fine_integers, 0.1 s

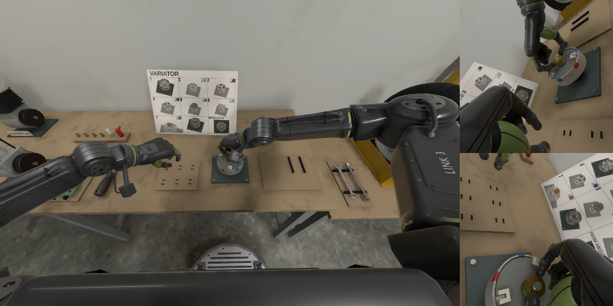R 466 -8 863, 0 0 -100, 65 76 0, 13, tips 16 27 107, 19 66 108, 6 45 63, -10 43 56, -22 41 51. L 416 197 909, 30 -8 -95, -54 80 -24, 8, tips 15 -31 124, 15 -63 125, 6 -44 74, -10 -40 66, -21 -39 60. Base. Head -1 51. Camera 98 0 1357, 62 -1 -78, -2 -100 0
46594,-754,86281,10973,29423,-29,1346,1625,2701,10665,1901,6629,10808,622,4467,6290,-994,4318,5563,-2183,4142,5065,41603,19688,90909,-8730,27261,-2512,764,1487,-3074,12429,1524,-6298,12494,632,-4378,7414,-1014,-3999,6597,-2142,-3932,5965,0,0,0,-158,8974

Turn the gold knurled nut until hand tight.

46545,-743,86252,11053,29397,-9,1586,1566,2398,10663,1835,6880,10807,621,4469,6281,-1006,4344,5551,-2142,4144,5058,41603,19693,90904,-8729,27259,-2497,780,1502,-3080,12439,1544,-6429,12577,626,-4365,7409,-1021,-4017,6557,-2114,-3936,5971,18,14,0,-154,8971
